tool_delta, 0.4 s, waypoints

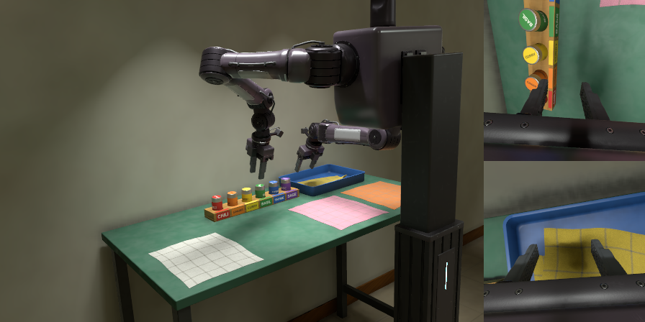R 253 506 1944, -25 87 43, 87 0 50, 73. L 30 420 1581, -15 96 22, 53 26 -81, 45. Base. Camera 1412, -1 23 97, 100 6 0

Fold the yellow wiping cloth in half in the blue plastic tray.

R494515555494500510497 L500500500500500500500 B500500500
